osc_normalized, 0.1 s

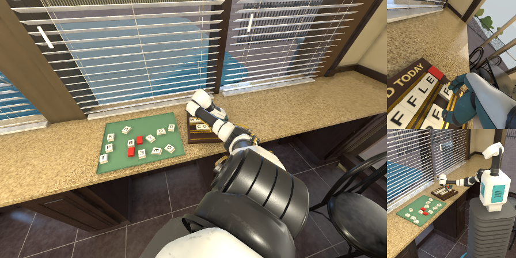R 279 -682 63, 0 0 -100, -77 -64 0, 50, tips 15 14 124, 24 79 125, 6 80 126, -10 41 66, -21 39 60. Base. Head -56 46. Camera 36 -74 676, 39 -57 -72, -83 -56 0

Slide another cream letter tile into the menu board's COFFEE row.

[0.067, 0.118, 0.001, -0.001, 0.001, 0.135, -0.04, 0.000, 0.000, 0.000, 0.000, 0.000, 0.000, 0.000, 0.000, 0.000, 0.000, 0.000, 0.000, 0.000, 0.000, 0.000, 0.000, 0.000, 0.000, 0.000, 0.000]
